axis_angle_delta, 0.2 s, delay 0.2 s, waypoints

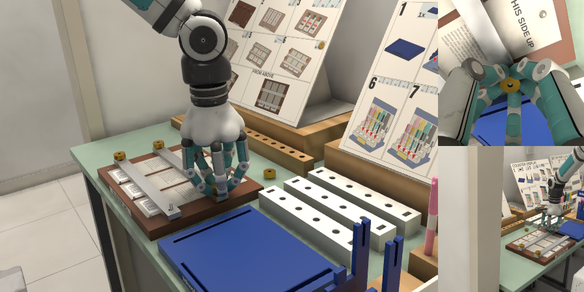R 513 -250 47, 0 1 -100, 19 -98 -1, 18, tips 0 -16 146, 13 -8 145, 11 12 146, -6 17 146, -18 -3 147. Base. Camera 205 -822 392, 45 81 -39, 85 -52 -9

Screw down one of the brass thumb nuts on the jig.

position: -0.1 -0.1 0.1; rotation: 0.00 0.00 -1.00 49.5; gripper: 0.3; thumb: 0.1 1.1 -0.6; index: -0.8 1.5 -0.7; middle: -1.8 -0.7 -0.9; ring: -0.1 -2.2 -1.0; little: 2.0 -0.4 -1.1
base: 0.0 0.0 0.0
